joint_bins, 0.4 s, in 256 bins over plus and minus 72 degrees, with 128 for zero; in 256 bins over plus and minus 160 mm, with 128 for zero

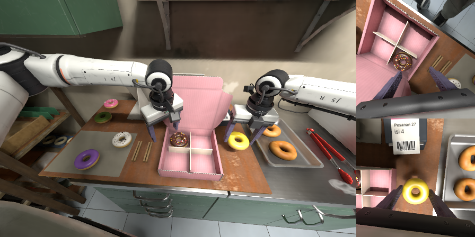R joints 99 29 -102 87 -83 81 -131, 520 -136 79, 4 1 -100, 13 -99 -1, 88. L joints 104 39 -100 112 -90 87 -56, 451 163 111, 15 8 -98, -77 63 -7, 94. Torso joints 376. Base. Head 16 42. Camera 151 22 482, 72 20 -67, 27 -96 0

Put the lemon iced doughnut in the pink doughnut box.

137 120 132 144 133 133 181 170 133 155 126 141 120 135 101 187 128 128 128 128 128 128
